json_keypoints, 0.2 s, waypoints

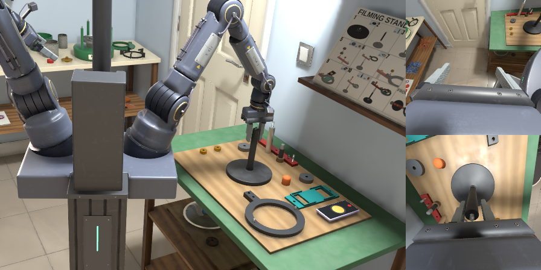R 194 -551 949, 0 0 -100, -23 97 0, 35. L 371 204 1193, 46 -61 -64, -87 -44 -20, 110. Base. Camera -1337 -54 1717, 88 -17 -44, -14 -98 10
{"right": {"points": [194.1, -551.0, 1068.9, 200.5, -578.0, 949.0, 187.6, -524.4, 948.9]}, "left": {"points": [315.2, 277.5, 1270.7, 313.9, 175.3, 1180.2, 427.3, 233.2, 1206.7]}, "base": [0.0, 0.0, 0.000]}

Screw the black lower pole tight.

{"right": {"points": [193.9, -551.1, 1069.3, 211.2, -572.6, 949.3, 176.5, -529.9, 949.3]}, "left": {"points": [315.3, 277.5, 1270.6, 314.0, 175.3, 1180.1, 427.4, 233.1, 1206.6]}, "base": [0.0, 0.2, 0.000]}
